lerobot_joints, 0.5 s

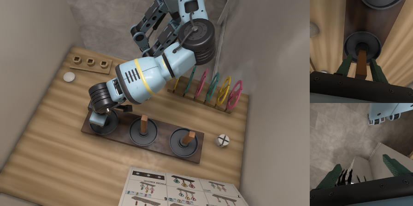R joints 47 115 21 135 -44 99 -131, 256 -337 399, 0 0 -100, 0 100 0, 110. L joints -42 106 49 81 107 -59 -38, 508 548 101, 17 -13 -98, 62 78 1, 47. Torso joints 395. Base. Camera 464 832 834, -21 -32 -92, -91 41 7
{"right_j1.pos": 47.1, "right_j2.pos": 114.7, "right_j3.pos": 21.0, "right_j4.pos": 134.6, "right_j5.pos": -43.7, "right_j6.pos": 99.4, "right_j7.pos": -131.0, "right_grip.pos": 100, "left_j1.pos": -42.1, "left_j2.pos": 106.4, "left_j3.pos": 48.8, "left_j4.pos": 81.2, "left_j5.pos": 107.3, "left_j6.pos": -59.4, "left_j7.pos": -38.0, "left_grip.pos": 43, "t1.pos": 395.1, "forward.pos": 0.0, "left.pos": 0.0, "turn_left.pos": 0.0}

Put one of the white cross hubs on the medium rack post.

{"right_j1.pos": 47.2, "right_j2.pos": 114.7, "right_j3.pos": 21.0, "right_j4.pos": 134.6, "right_j5.pos": -43.6, "right_j6.pos": 99.4, "right_j7.pos": -130.9, "right_grip.pos": 100, "left_j1.pos": -27.4, "left_j2.pos": 97.4, "left_j3.pos": 49.0, "left_j4.pos": 93.8, "left_j5.pos": 98.4, "left_j6.pos": -74.5, "left_j7.pos": -29.4, "left_grip.pos": 62, "t1.pos": 395.2, "forward.pos": 0.0, "left.pos": 0.1, "turn_left.pos": 0.0}
